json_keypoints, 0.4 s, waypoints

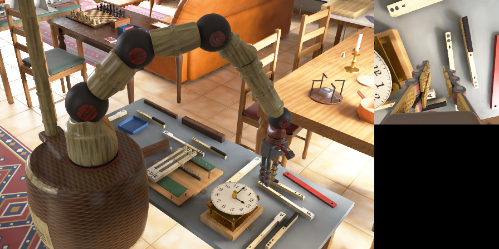R 607 -293 107, 0 1 -100, 99 -10 0, 27. Base. Camera -385 -969 1095, 54 64 -54, 77 -64 2
{"arm": {"points": [606.9, -293.6, 226.5, 583.6, -290.6, 106.5, 630.6, -295.3, 106.6]}, "base": [0.0, 0.0, 0.000]}

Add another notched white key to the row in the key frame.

{"arm": {"points": [645.9, -362.3, 208.8, 623.3, -363.1, 88.6, 670.4, -361.8, 89.0]}, "base": [0.1, 0.0, 0.000]}
